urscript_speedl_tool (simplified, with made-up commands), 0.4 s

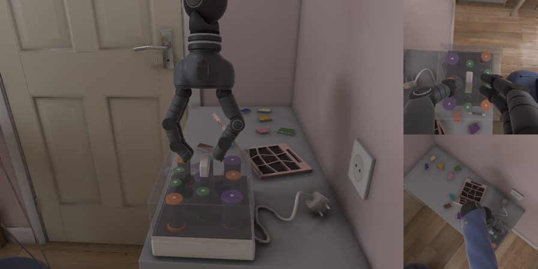R -6 275 538, -5 96 -27, -99 -2 11, 37, tips 0 -31 176, 15 29 178, -15 29 178. Base. Camera 441, -1 41 91, 100 3 0

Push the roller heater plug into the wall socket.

speedl(in_tool([0.056, 0.006, -0.197, 0.04, 0.05, 0.24]), a=5)
rq_move(168)
set_thumb([0.000, 0.000, 0.000])
set_index([0.000, 0.000, 0.000])
set_middle([0.000, 0.003, 0.000])
set_base([0.000, 0.000, 0.000])
